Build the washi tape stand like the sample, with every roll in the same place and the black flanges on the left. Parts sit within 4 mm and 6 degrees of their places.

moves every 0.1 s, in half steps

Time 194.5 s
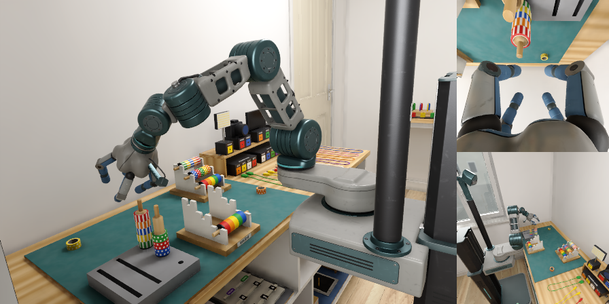C515 R417568445445572542416451475066t500457657i543500657m500542657r457500658e509498444

R410546536501498501500
R410550536
R411554535
R413554533499496501500
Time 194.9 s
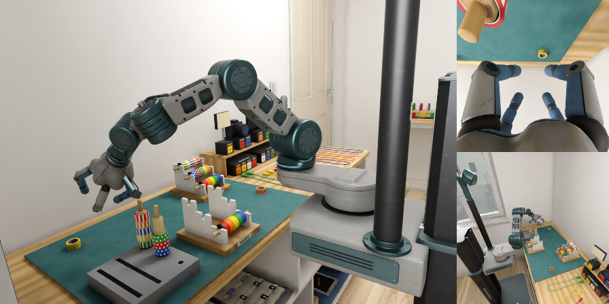C515 R398578452445572542416452474066t500457657i543500657m500542657r457500658e494508443

R414554535
R413554533
R412554532
R413554533500498503500
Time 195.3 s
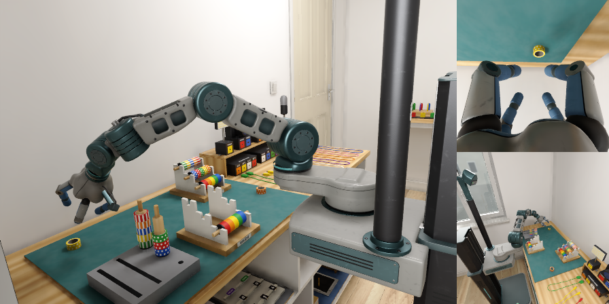C515 R380590460445572541417452473066t500457657i543500657m500542657r457500658e480520443

R419552533
R426548529
R442536520
R462524512
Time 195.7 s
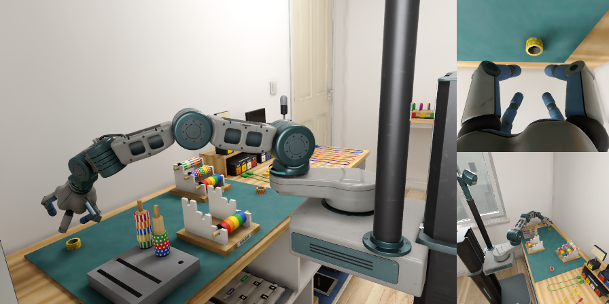C515 R365599466444572541417451473066t500457657i543500657m500542657r457500658e468535442

R483510505
R494504503
hold
hold
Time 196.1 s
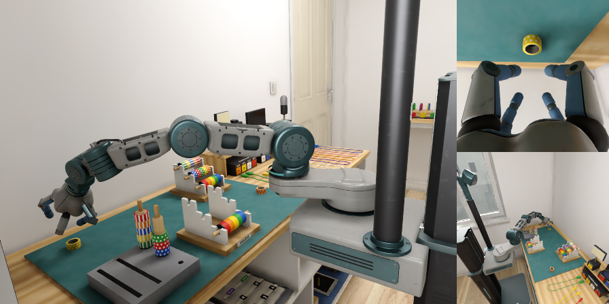C515 R362600467444572541417451473066t500457657i543500657m500542657r457500658e467538442

R500500500500498500500
hold
hold
R500500497
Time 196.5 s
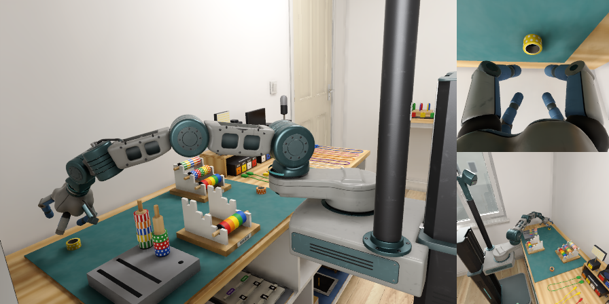C515 R362600467443572541418451472066t500457657i543500657m500542657r457500658e467538442

hold
hold
R500516500t500498500i501500500m500503500r498500499
R499534501
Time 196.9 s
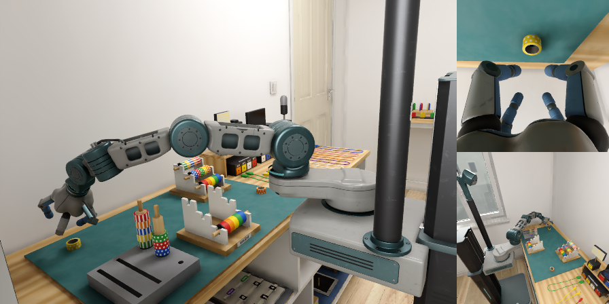C515 R362602467443572541418451472067t500457657i543500657m500543657r457500658e467539442

R499552501r499500500
R499558501
R501552501
R500538500
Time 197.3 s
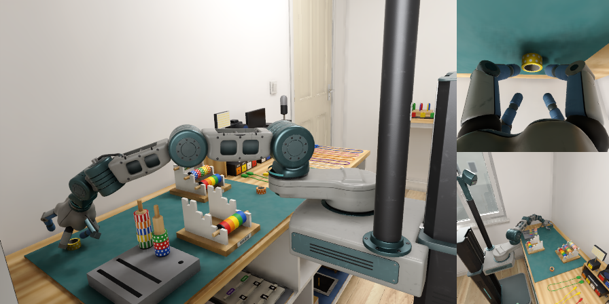C515 R362613467444572541417451472071t500455657i544500657m500545657r456500658e465545441

R500520500
hold
hold
Rt500505501i495500501m500495501r506500500
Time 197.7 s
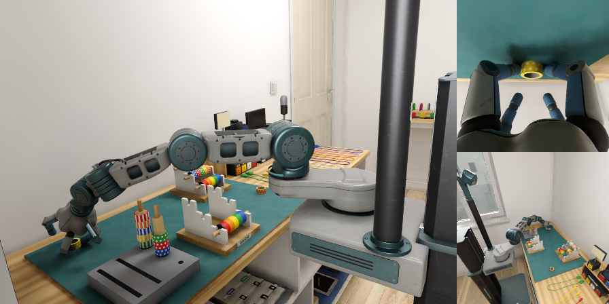C515 R362615467443572541418451472071t500455657i544500657m500545657r456500658e465547441

Rt500501500i499500500m500499500r502500499
Rt500504499i494500499m500493499r507500498
Rt500505500i495500500m500495500r505500500
Rt500504500
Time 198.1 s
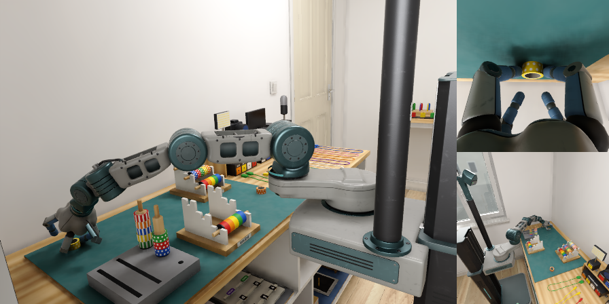C515 R362615467443572541418451472060t500460657i539500657m500539657r462500657e465547441

Rt500504501i496500501m500496501
Rt500498500i502500500m500496500r504500500
Rt500503499i496500499m500497499r503500499
Rt500506498i491500497m500493498r507500498
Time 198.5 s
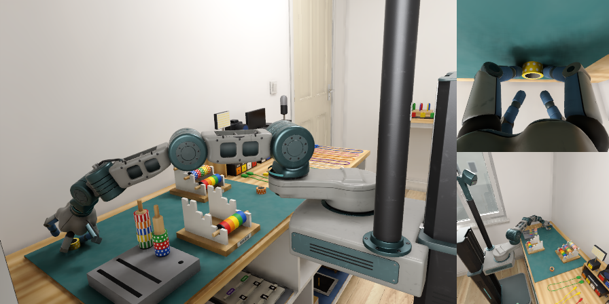C515 R362615467443572541418451472055t500461657i538500658m500535657r466500657e465547441

Rt500510497i486500496m500490496r510500496
R500498500t500508498
R500482500t500508498i487500496m500493498r507500498
R503462500
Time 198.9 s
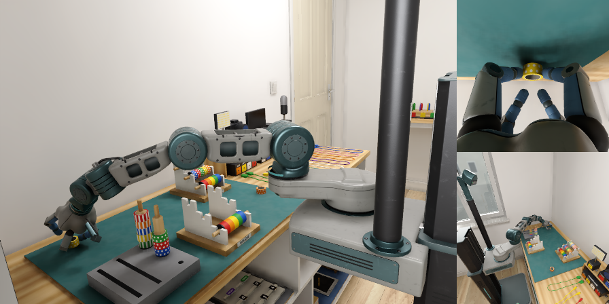C515 R362613467443572541418451472043t500464657i536500657m500526654r475500654e465546441

R509436497e514462509
R519418493500502500500e522440506
R539410485e532420505
R559412477e548412507
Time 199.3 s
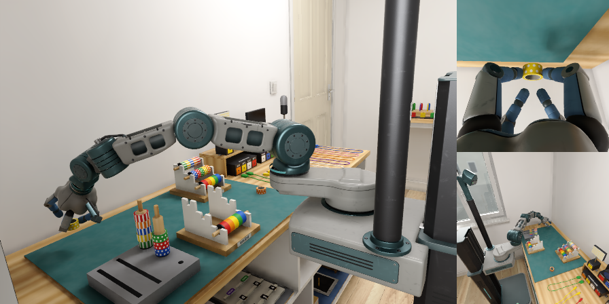C515 R368596464443571541418450472041t500464657i536500657m500524654r476500654e470533443

R571420473499502499500
R578428472
R580432468
R583436468
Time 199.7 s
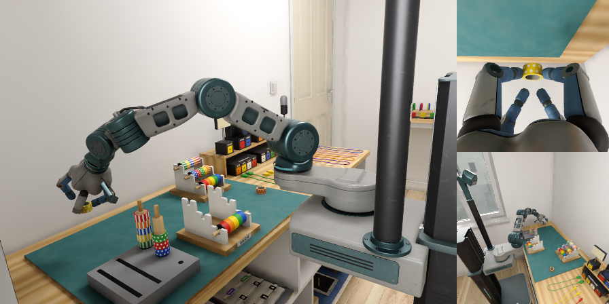C515 R384581458443572541418450473041t500464657i536500657m500524654r476500654e483516444

R587442467501502499500
R591448465
R594454463
R597462463499504499500
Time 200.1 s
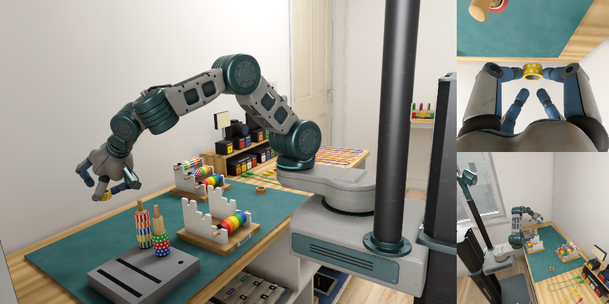C515 R403570450443571541418450473041t500464657i536500657m500524654r476500654e498503444

R599470461
R600478460
R603486460
R601492461
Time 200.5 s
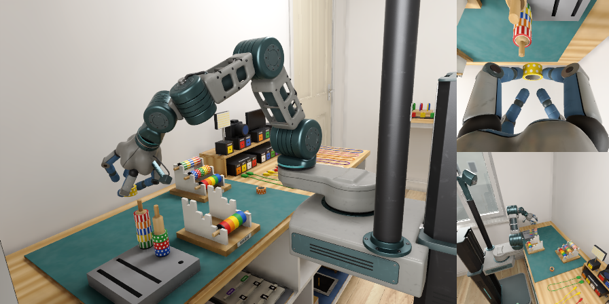C515 R424565442444572541417450474041t500464657i536500657m500524654r476500653e513495445

R593498464
R579504466501502499500e538498494
R553514477e521504491
R529522489500502497500
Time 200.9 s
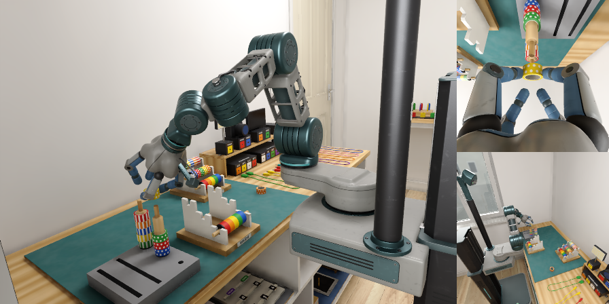C515 R439567436444571542417450475041t500464657i536500657m500524654r476500653e522493445

R510516496500502497500
hold
R501500499
hold
hold
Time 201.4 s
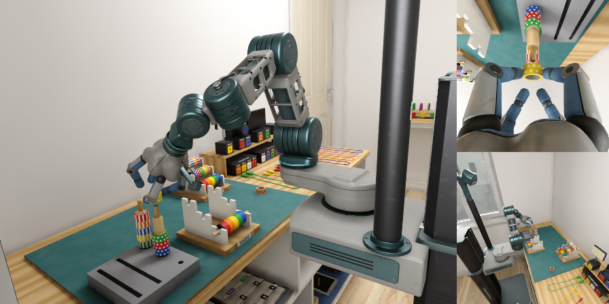C515 R439568436445572543417451475041t500464657i536500657m500524654r476500653e521493444

hold
hold
R500522500
R500546500
R500558500
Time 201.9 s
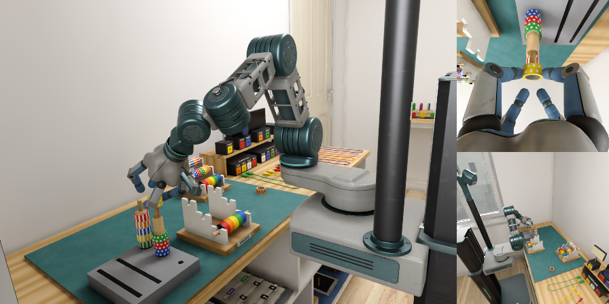C515 R439573436445572543416451475041t500464657i536500657m500524654r476500653e520495443

R503560500
R503558500
R500554500
R500548500
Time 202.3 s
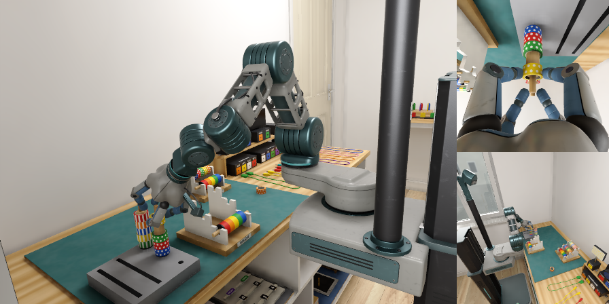C515 R440585436445572543416451475041t500464657i536500657m500524654r476500653e518499440

R500540500
R501522499
R500508500
hold
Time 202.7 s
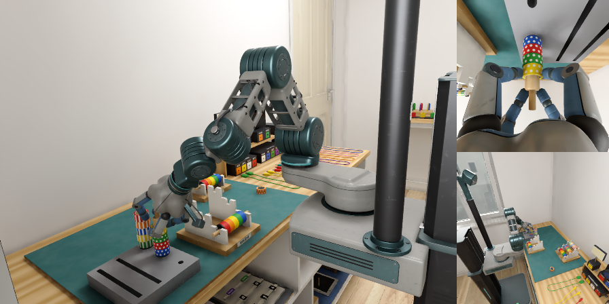C515 R440591436445572543417451475041t500464657i536500657m500524654r476500653e516501438

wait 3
Rt500503499i494500498
Rt500501500i499500500
R500498500t500498500i502500500m500502500r498500500
Rt500496500i504500500m500505500r495500500
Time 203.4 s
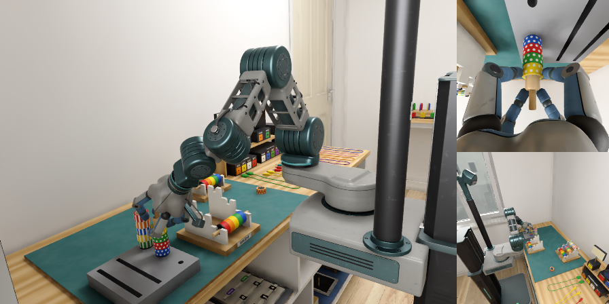C515 R440591436445572542416451475043t500462657i537500657m500524654r476500654e516501438

Rt500494500i506500500m500512502r487500502
Rt500493500i507500500m500514503r486500503
Rt500496500i504500500m500512503r487500503
Rt500501500i501500500m500508502
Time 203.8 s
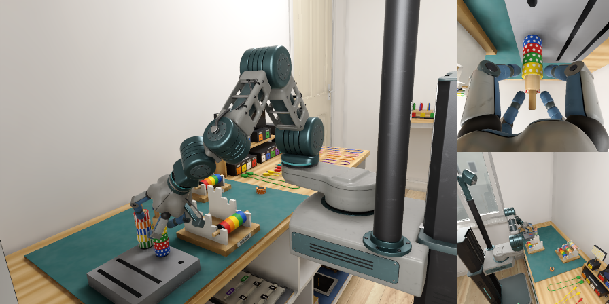C515 R440591436445572542416451475063t500455657i544500657m500537656r463500656e516501438

R501490501m500505501r495500501
R501472501r497500501
R500446500
R499418499
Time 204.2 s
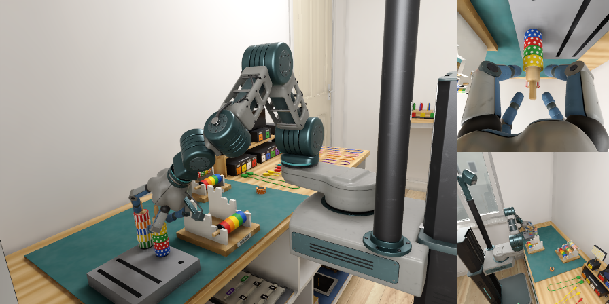C515 R440585436445572542417451475065t500458657i543500657m500542657r458500657e518498440

R501412501500502500500m500501500
R505424509499508499500
R518450527497516500500
R534476550497520500500
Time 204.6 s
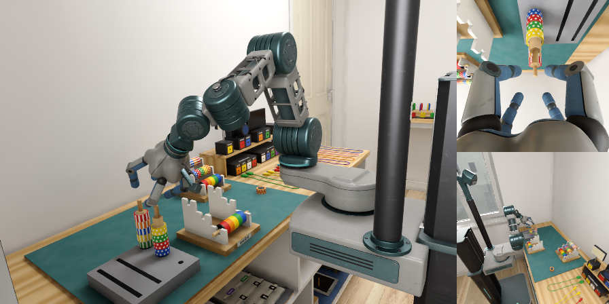C515 R441569438448573544415451480066t500458657i543500657m500542657r458500657e522493445

R549494575496524498500
R557502586494528500500
R560508592494530500500
R563512595494530497500
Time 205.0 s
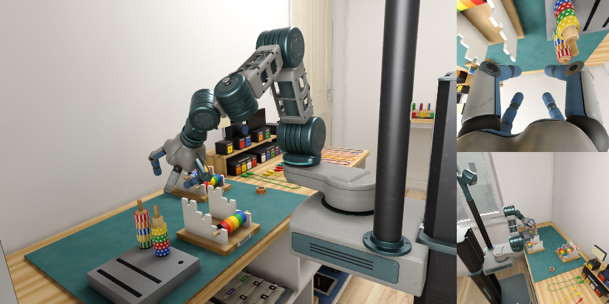C515 R453569456457575550413450499066t500458657i543500657m500543657r458500657e528490455

R563514595494530497500
R561518593494530497500
R563520592494530497500
R561524593493530498500e539500541
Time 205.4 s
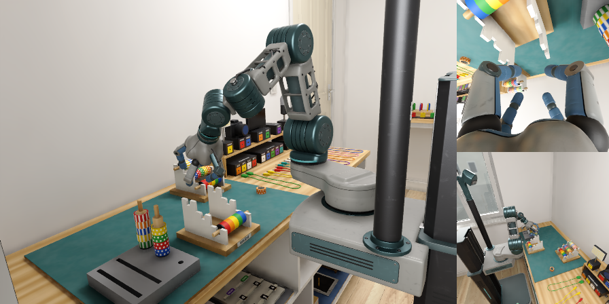C515 R467573476469578555414452520066t500458657i543500657m500543657r458500657e536487465

R560528592493530498500
R560530592493530498500
R559532590494530497500
R559532590493530498500
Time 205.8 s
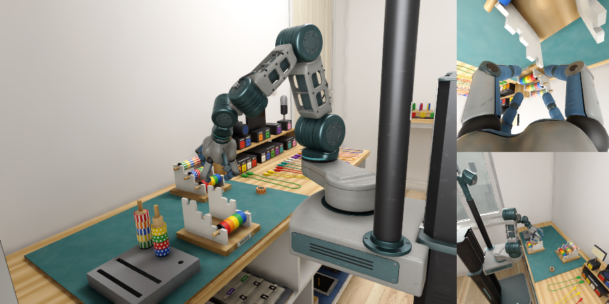C515 R480579495483580557421454540066t500458657i543500657m500543657r458500657e543487472

R560532592493530498500
R562532591492530497500
R560532589493530498500
R559532590493530498500
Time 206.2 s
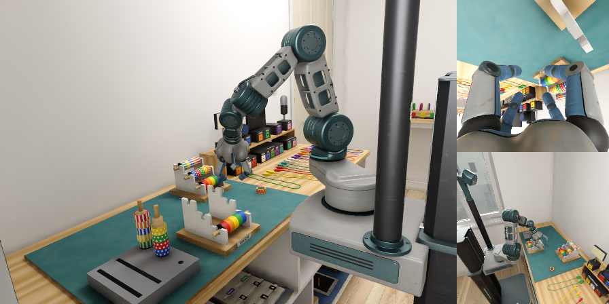C515 R493587514496584555431458559066t500458657i543500657m500543657r458500657e547487479

R559532590493530498500
R559534590494530497500
R560534592494530497500
R560532592494530500500
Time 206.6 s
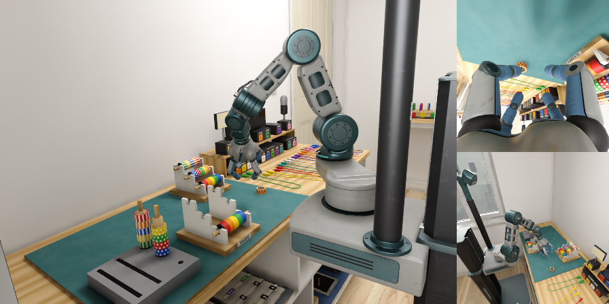C515 R506594534510586550446462575066t500458657i543500657m500543657r458500657e547489486

R559530590494528500500
R556530585494526500500e499524548
R546526572496522498500
R536518552497516500500
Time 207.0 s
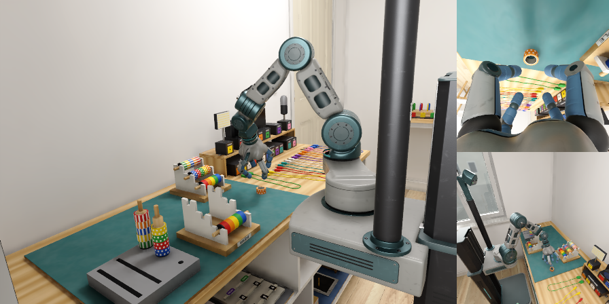C515 R517600550519588544460466585066t500458657i543500657m500543657r458500657e546493496

R519510529499510501500
R507504510
R501500501
hold
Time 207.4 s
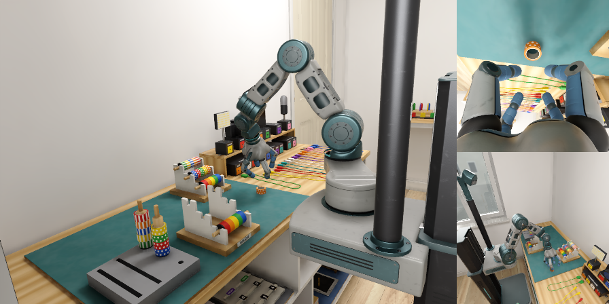C515 R521602555521588542465467588066t500458657i543500657m500543657r458500658e546494498

hold
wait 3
R500516500t500498500i502500500m500502500r498500500
R500534503
R500552503r498500500
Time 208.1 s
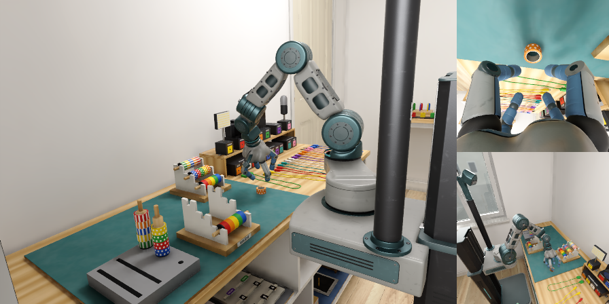C515 R521604555521588542465467588067t500457657i544500657m500543657r457500658e544496499

R500558503
R500552500
R499538499
R500520500
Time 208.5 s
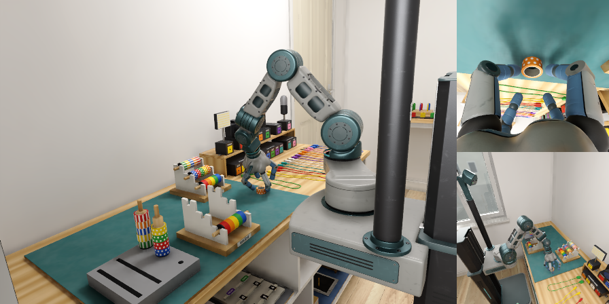C515 R521616556521588542465467588070t500456657i545500657m500544657r456500658e538501503

R500506500
hold
hold
Rt500510500i489500500m500489500r511500500
Rt500502500i496500499m500496499r505500499
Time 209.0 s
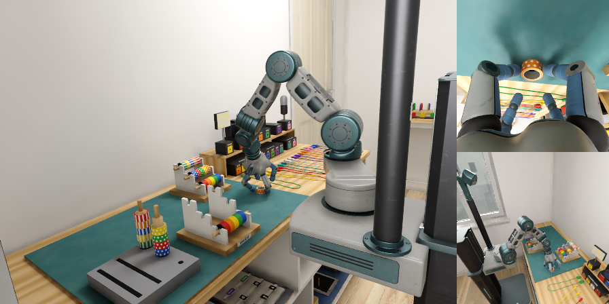C515 R521617556521588542465467588066t500458657i543500657m500543657r457500658e538501503

Rt500503500i497500500m500497500r504500500
Rt500499500m500496500r505500500
Ri501500500m500496500r504500500
Rt500499500r504500500
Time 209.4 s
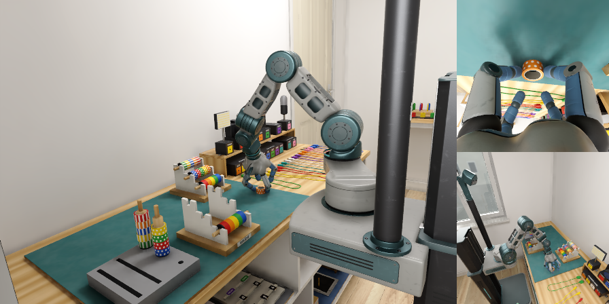C515 R521617556521588542465467588058t500460657i541500657m500537657r464500657e538501503

Rt500502500i497500500
Rt500505499i492500498m500495498r506500498
Rt500508498i487500497m500490497r510500496
Rt500508498i488500497m500490497r510500496
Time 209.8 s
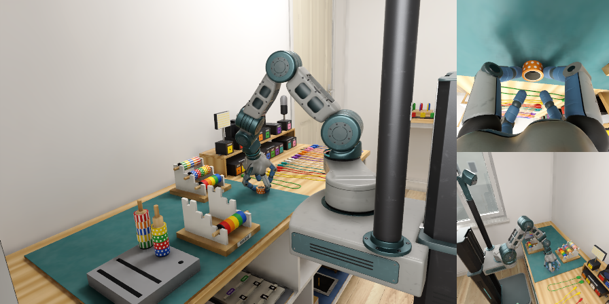C515 R521617556521588542465467588051t500462657i538500657m500532656r470500656e538501503

R500490500501498499500t500508498i488500497m500492498r508500497
R500472500
R496446493500490500500
R488424481500480500500r501500500
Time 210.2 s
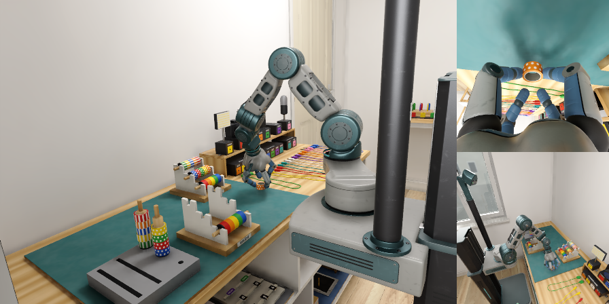C515 R521613556521588543464466587042t500463657i537500657m500525654r477500653e541498500

R474420458499474499500
R456434434499472499500
R445450420500472500500
R441460412500472500500
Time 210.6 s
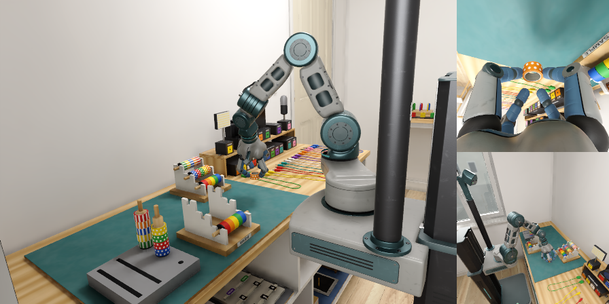C515 R512596543510588546446466577042t500463657i537500657m500524654r477500653e549490490

R438464409499472499500
R438466409499472499500
R438466409500472500500
R440466411500472500500
